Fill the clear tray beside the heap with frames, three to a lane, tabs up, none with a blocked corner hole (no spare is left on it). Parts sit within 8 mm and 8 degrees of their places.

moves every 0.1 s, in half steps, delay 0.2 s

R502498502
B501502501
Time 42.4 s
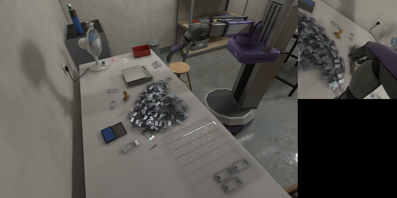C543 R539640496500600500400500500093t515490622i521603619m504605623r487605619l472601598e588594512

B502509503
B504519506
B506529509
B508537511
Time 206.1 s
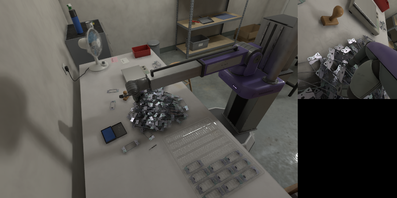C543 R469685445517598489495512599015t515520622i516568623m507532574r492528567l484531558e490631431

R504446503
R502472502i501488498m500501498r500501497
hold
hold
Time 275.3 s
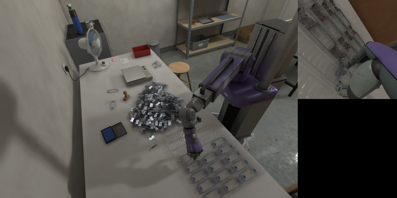C543 R542698349481598491541500409019t515519622i516572623m507534579r492530571l483531562e555645395

R491468504502502500500t500497500i499505500m500501505r500500504l500500505
R474456509502508500500t500500499i499501500m500501505r500500504
R443454517506518499500t500502500m500501504r500501503l500500504
R414462529509528498500t500502500m500501503r500501502
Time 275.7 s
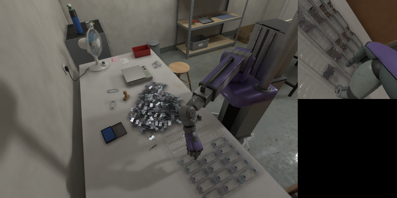C543 R540693349481598492540501408026t515516622i515578623m507535583r492530575l483531566e554640395

R388474538513536499500l500501502
R376480547513540499500m500501502
R372482553513542499500r499500501l500501501
R375484560513544499500l500501502
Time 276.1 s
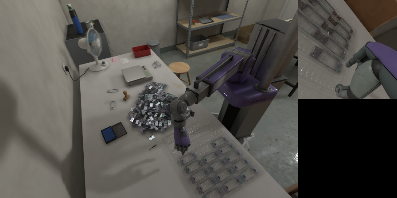C543 R521687356482598503520507402024t515518622i515578623m507536586r492531577l482531569e541634397

R378484564513544499500
R379484571512544501500
R382484575512544501500
R385484580510544500500
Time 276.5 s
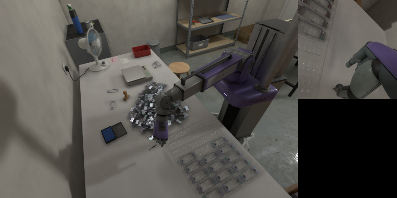C543 R498684369487598515491514401024t515518622i515577623m507536587r491531579l482532570e524631402

R390484583510544500500
R392484588510544500500
R395486592510546500500
R398486597510546502500
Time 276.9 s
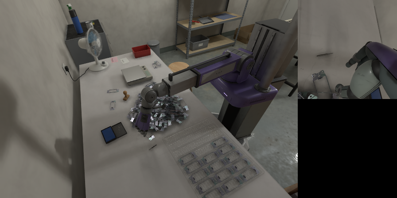C543 R477682384494597525464521409024t515518622i515577623m507536587r491531579l482532570e509627410

R401486602510544502500
R404484605508544502500
R410484606508544502500
R414484609507544504500
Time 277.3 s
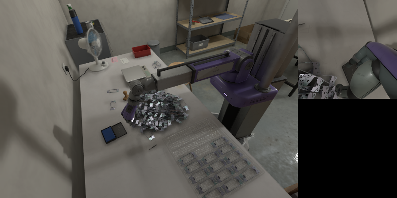C543 R458679403503595531439526425024t515518622i515577623m507536587r491531579l482532570e494624420

R415486613509544504500
R418486616507544504500
R424486619507544504500
R427486622507542506500
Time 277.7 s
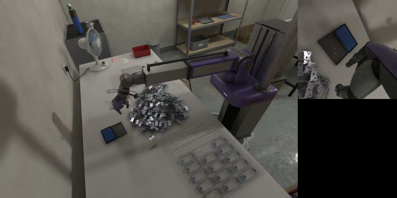C543 R442677424511594533420528447024t515518622i515577623m507536587r491531579l482532570e481622432

R433486623509542506500
R435486625509542506500
R441486625507542506500
R446488621507540506500
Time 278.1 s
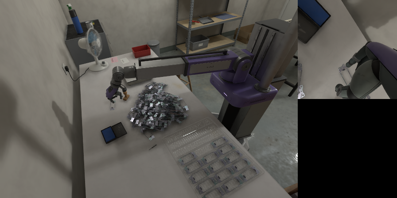C543 R428674448518593533408528473024t515518622i515577623m507536587r491531579l482532570e469620446

R457488605507534506500
R469492579505526505500
R483494550504516503500
R494498521
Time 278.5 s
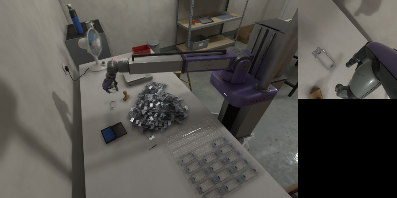C543 R420672468523592532403525496024t515518622i515577623m507536587r491531579l482532570e460619458

R499498506
hold
hold
Ri500501500
Rt500495501i500506500
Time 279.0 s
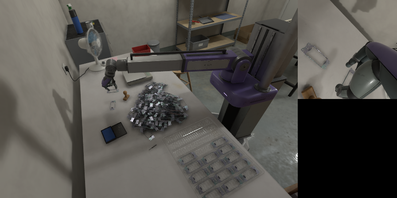C543 R419672471524592532403525499024t515518622i515578623m507536587r491531579l482532570e459619460

Rt500486501i500515498
Rt500478500i501521496
Rt500478499i501520496
hold
Rt500493499
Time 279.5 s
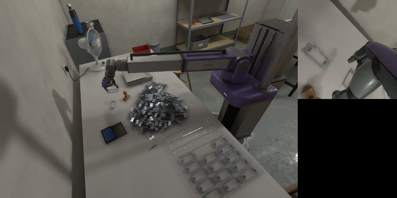C543 R419672470523592532403525499055t515497623i515598620m507536587r491531579l482532570e459619460

hold
hold
R500502500500500502500t501502500i500497501
R498506500497498504500t500506500i499494502
R496514497493498505500t500509500i499492502
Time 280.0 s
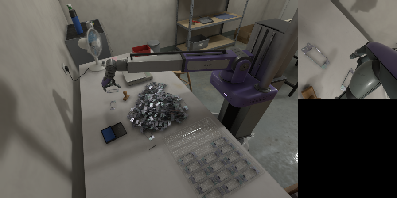C543 R419672470523592532403525499065t515490622i516603619m507536587r491531579l482532570e459619460

R495520495489496506500t500511500i500491503
R495528493488496508500t500510498i500491499
R493528492486496507500t500511491i500491495
R493528492486498507500t500511487i500491489
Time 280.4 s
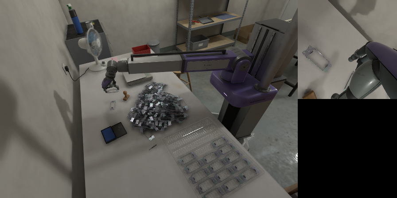C543 R417676469519594527402521496047t515503622i515592621m507536587r491531579l482532570e460623462

R493530492486498507500t501509488i501491486
R495530493486498509500i501491489
R495530495486498509500t501505496i501496494
R495530495486500509500t500502498i500500501r500500499
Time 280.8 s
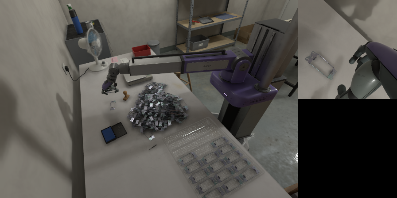C543 R415683467514597519402516493028t516515608i516580607m507536587r491531579l482532570e461629464

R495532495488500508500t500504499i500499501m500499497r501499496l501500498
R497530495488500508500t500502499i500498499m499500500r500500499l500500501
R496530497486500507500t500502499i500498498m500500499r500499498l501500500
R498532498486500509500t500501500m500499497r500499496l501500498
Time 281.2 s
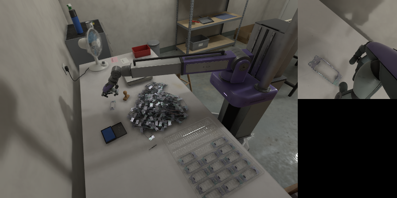C543 R414689466509599511401510491023t516519606i516578607m506536585r491531577l482532569e462635467

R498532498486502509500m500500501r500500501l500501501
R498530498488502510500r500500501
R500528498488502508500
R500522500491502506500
